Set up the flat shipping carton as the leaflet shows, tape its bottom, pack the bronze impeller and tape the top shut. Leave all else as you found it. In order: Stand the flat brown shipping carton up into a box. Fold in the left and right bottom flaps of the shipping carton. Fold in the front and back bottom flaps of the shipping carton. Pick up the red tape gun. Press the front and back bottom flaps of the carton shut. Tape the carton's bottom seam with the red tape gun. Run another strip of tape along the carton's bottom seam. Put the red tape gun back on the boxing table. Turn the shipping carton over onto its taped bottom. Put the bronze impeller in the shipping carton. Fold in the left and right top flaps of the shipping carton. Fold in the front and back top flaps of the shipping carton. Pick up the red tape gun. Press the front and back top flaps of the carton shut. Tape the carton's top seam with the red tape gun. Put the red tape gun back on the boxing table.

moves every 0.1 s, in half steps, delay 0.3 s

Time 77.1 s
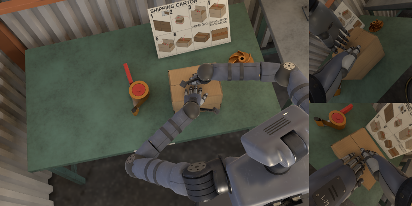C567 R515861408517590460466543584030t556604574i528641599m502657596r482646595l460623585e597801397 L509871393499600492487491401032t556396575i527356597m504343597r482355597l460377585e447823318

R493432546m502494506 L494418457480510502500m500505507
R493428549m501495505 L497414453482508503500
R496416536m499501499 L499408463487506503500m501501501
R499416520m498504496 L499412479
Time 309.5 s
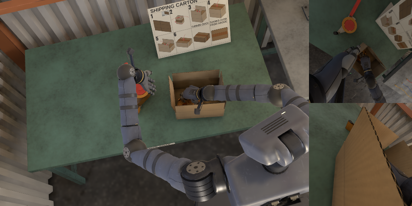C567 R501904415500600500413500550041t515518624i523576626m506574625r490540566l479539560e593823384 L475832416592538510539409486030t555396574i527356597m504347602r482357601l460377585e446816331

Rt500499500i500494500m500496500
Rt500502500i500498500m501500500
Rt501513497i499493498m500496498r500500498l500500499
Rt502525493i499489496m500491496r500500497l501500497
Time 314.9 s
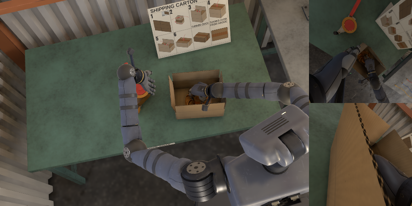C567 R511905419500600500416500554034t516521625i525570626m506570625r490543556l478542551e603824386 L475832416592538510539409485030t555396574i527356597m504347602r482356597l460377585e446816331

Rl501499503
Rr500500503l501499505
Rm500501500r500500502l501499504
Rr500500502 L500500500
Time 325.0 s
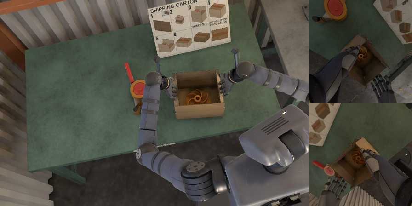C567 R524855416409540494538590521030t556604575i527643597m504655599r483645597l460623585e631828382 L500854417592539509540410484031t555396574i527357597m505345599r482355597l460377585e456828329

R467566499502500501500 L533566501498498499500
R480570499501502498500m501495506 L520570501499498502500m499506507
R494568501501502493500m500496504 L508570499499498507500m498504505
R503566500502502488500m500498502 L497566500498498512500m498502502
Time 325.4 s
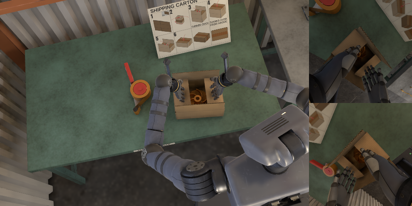C567 R514864416409540493538590521030t556604575i527643597m504655601r483645597l460623585e622830382 L510864417591540508541410484030t555396574i527357597m505345600r482355598l460377585e462832330

R513560500501504486500m499499501 L487558500499496514500m498501501
R518552500503504484500m499501499 L482552500500496516500m499498497r500500499
R524542502501504486500 L479542501500496516500m499497496
R524534502502504488500m499504496r498502498 L476532501499496514500m500496496r500497497
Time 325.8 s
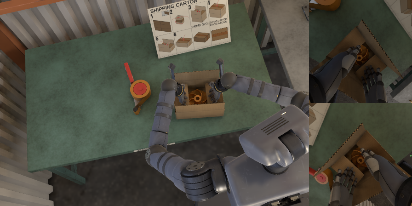C567 R513878416412547495545586522027t556604575i526643597m505649607r483644598l460623585e617833379 L511878417588547509547413485027t555396574i527357597m504352608r483356599l460377585e465835329

R524524502502502488500m500503497e509496502 L476522501500498510500m500497497r499497497
R522518502502502491500m500503497r498503496 L479516501499498507500m500497497
R514508501m499502497r498504496 L486510501m500496496r500498497
R508504499500500497500m500502497 L493504499500500503500m500495495
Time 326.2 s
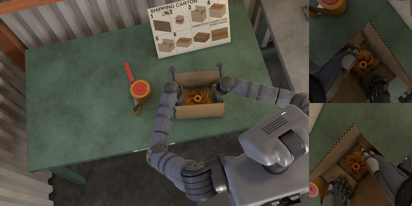C567 R518886416417556498554581522028t556604575i526643597m505650606r483643600l460623585e616834378 L506886417582555511557419487028t555396574i527357597m504350605r483356599l460377585e466836329

R507504501m499503496r498504495 L493502499m501496495r500497497
Rm499505494r499501499 Lm501499498r500497496
Rm498506493r499499501 Lm501499498
Rm498506493r501500499 Lm501496495
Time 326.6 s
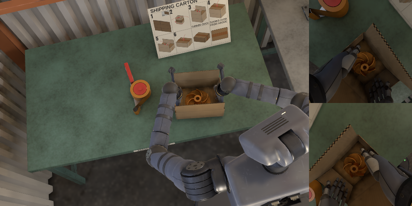C567 R519888416418558498556580523027t556604575i526643597m505649606r482646597l460623585e617834378 L505888418581558512559420487029t555396574i527357597m504347603r483356599l460377585e466836329

Rm498507492r501500500 Lm500495493
Rm498506492 Lm500495494
Lr499498498
R503498503500502500500m497505493 L496496499500500500500r499499499
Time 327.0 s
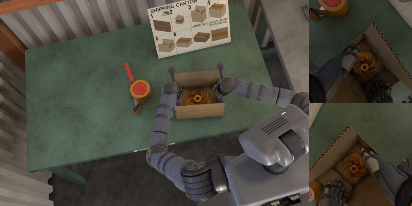C567 R519888416418558498556580523028t556604575i526643597m505652604r482644598l460623585e617834378 L505888418581557512558420487029t555396574i527357597m504348603r483355597l460377585e466836329

R496492502499502502500 L503490500500500497500m501496495
R486478501498500509500r500500499 L516474500499502492500
R477460499497498516500 L526458500501504486500m500497496r500500501
R478440498498496522500r500499500 L524438499504504480500r500501502e488492498
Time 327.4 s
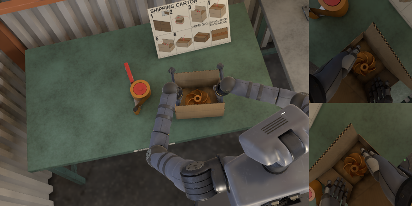C567 R518888416418557498555580523029t556604575i526643597m504654602r482645597l460623585e616834378 L505888417581557512558419487030t555396574i527357597m505346602r482354596l460377585e466836329

R484424497500496526500 L517426496505506475500
R498412496505500522500m501502497r500500501e536492506 L500412490509506476500m500499499
R511404493512504517500m501502498e541492507 L489404485514504483500
R519396490517508514500m501497504e539490506 L480396483519504490500m500502503
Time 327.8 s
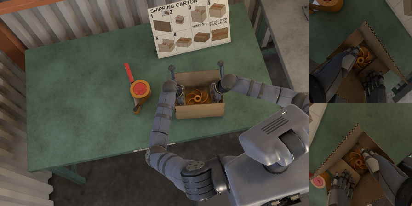C567 R514878416411546496544587522031t556604575i526643597m503656598r482645597l460623585e617834378 L510877417588546511547413485031t555396574i527357597m505344599r482354597l460377585e465835328

R521396487518508510500m501495506e529500496 L477396481521504494500m500503504
R520410491519504505500m501495506r500500499e515506491 L478410479521506497500
R518434497517496501500e510498500 L482434478517512501500
R509462505515484494500r500500499 L489464475515520507500
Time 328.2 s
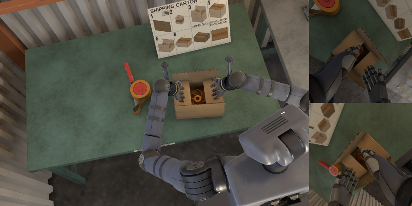C567 R516857414407536503535589529031t556604575i526643597m503657598r482645598l460623585e625832379 L507856414593535512537411474031t555396574i527357597m505344599r482355597l460377585e459833324

R501486511512474489500 L498488475513528513500
R498502512509470486500 L503504471512532517500
R497506513508468484500 L503508471512532517500
R498506512510466485500 L503508468512532517500
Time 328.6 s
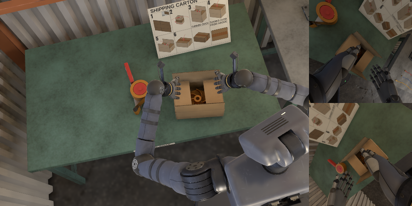C567 R519844414407537501534584542029t556604575i526643597m504653602r482645597l460623585e628831380 L504844409593537507536416459030t555396574i527357597m505346602r482355597l460377585e453830320

R497506510510466485500 L503508468510532519500
R495506512510468482500 L504508470510532519500
R495506512510468482500 L506508471512532517500
R495506512510468485500 L504510470512532517500
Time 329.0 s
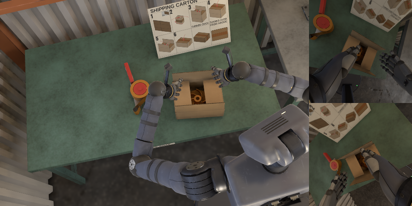C567 R519846416414548483531577555029t556604575i526643597m504653602r482645597l460623585e627825385 L504846402586549489535425443030t555396574i527357597m505346602r482355597l460377585e450828318

R497506510510468485500 L504508467510532519500
R497504510508468484500 L505508468510532519500
R495504509508468484500 L505508468510532519500
R494506511510468485500e473470520 L505508468512532517500
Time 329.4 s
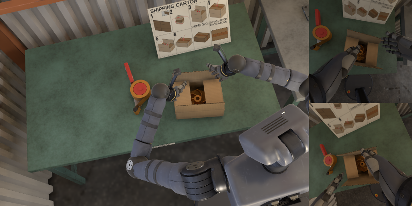C567 R519848418427559467526569567029t556604575i526643597m504653602r482645597l460623585e623820390 L505849395575561474529435430030t555396574i527357597m505346602r482355597l460377585e448826317

R494506511511468483500 L505508468512532517500
R494506511511468483500 L507510467510532519500
R495506509510468485500 L507508467510530519500
R494506508508468484500 L507508467510532519500
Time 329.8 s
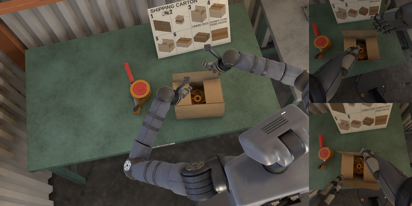C567 R518850419444570455516562577029t556604575i526643597m504653602r482645597l460623585e618814394 L505851388558573464519445419030t555396574i527357597m505346602r482355597l460377585e445824316

R494508508508468484500e467466512 L507510467510532519500
R492506509510468485500e467464512 L507510467512532517500
R495506509511468483500 L505510465512532517500
R494506508511468483500 L506510464512532517500
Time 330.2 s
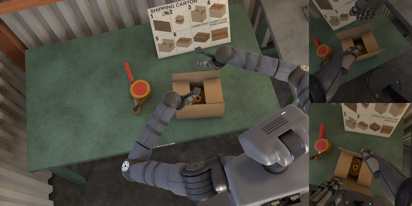C567 R518851421465578449504556583029t556604575i526643597m504653602r482645597l460623585e611809397 L505853380538583459506454411030t555396574i527357597m505346602r482355597l460377585e444823314

R492506506510468485500 L506508464510532519500
R495508506510468485500 L508510465510532519500
R495508506510468485500 L507510467510530519500
R493512505510470485500 L505514468510528516500
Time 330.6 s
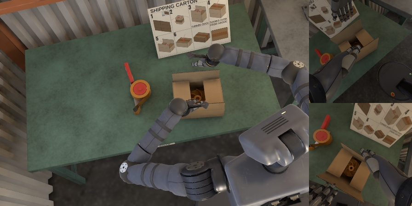C567 R517853423487585449489550586029t556604575i526643597m504653602r482645597l460623585e604802399 L506856373517590461490462408030t555396574i527357597m505346602r482355597l460377585e442821312

R494518501509474486500 L504520473509526515500
R498536490506480489500 L504536485507520511500
R500548482504488495500 L503550503503512505500
R503550468 L503552521503504503500
